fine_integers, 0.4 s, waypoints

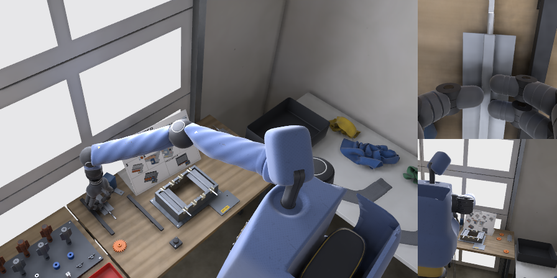R 933 69 18, 0 0 -100, 8 100 0, 5, tips 0 -16 159, 15 12 161, -15 12 160. Base. Camera -164 689 1736, 42 -55 -72, -76 -64 5
93285,6876,1840,1326,31363,55,463,0,-1554,15908,1517,1159,16053,-1517,1159,16046,0,0,0

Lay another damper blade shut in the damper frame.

93148,6701,3278,1460,31392,6,65,0,-847,15518,1517,657,15753,-1517,657,15747,3,-3,2
